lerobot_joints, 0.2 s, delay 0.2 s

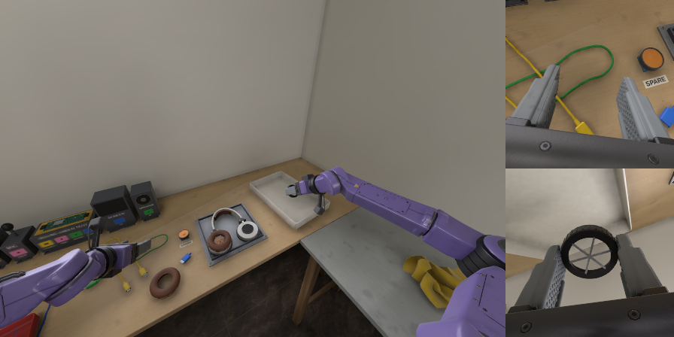R joints 103 86 79 107 67 52 -166, 595 -412 122, 73 14 -67, -3 98 18, 54. L joints 131 54 42 121 41 41 61, 579 181 93, 72 -24 -65, -31 -95 0, 60. Torso joints 630. Base. Camera 134 -34 570, 80 -32 -51, -38 -93 0
{"right_j1.pos": 103.0, "right_j2.pos": 85.7, "right_j3.pos": 79.2, "right_j4.pos": 106.7, "right_j5.pos": 67.3, "right_j6.pos": 52.5, "right_j7.pos": -165.9, "right_grip.pos": 57, "left_j1.pos": 130.8, "left_j2.pos": 53.9, "left_j3.pos": 41.6, "left_j4.pos": 121.5, "left_j5.pos": 41.4, "left_j6.pos": 41.4, "left_j7.pos": 60.7, "left_grip.pos": 64, "t1.pos": 629.9, "forward.pos": 0.0, "left.pos": 0.0, "turn_left.pos": 0.0}

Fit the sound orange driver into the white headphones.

{"right_j1.pos": 103.0, "right_j2.pos": 85.7, "right_j3.pos": 79.2, "right_j4.pos": 106.7, "right_j5.pos": 67.4, "right_j6.pos": 52.4, "right_j7.pos": -166.0, "right_grip.pos": 52, "left_j1.pos": 118.6, "left_j2.pos": 35.1, "left_j3.pos": 51.0, "left_j4.pos": 106.7, "left_j5.pos": 42.8, "left_j6.pos": 35.1, "left_j7.pos": 65.3, "left_grip.pos": 64, "t1.pos": 629.9, "forward.pos": 0.0, "left.pos": 0.0, "turn_left.pos": 0.0}
